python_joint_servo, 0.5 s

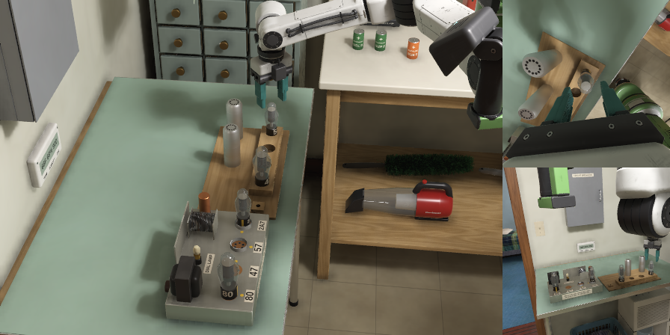R joints 86 86 -106 79 89 -74 -119, 693 -500 135, -1 0 -100, -92 -40 1, 52. Torso joints 566. Base. Camera 943 1233 1270, -9 -79 -61, -99 12 -1
arm.servo_j([1.499, 1.508, -1.856, 1.385, 1.561, -1.287, -2.084])
arm.gripper.move(0.052)
torso.move(0.566)
base.move(0.000, 0.000, 0.000)

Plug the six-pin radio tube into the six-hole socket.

arm.servo_j([1.464, 1.416, -1.910, 1.298, 1.507, -1.212, -2.108])
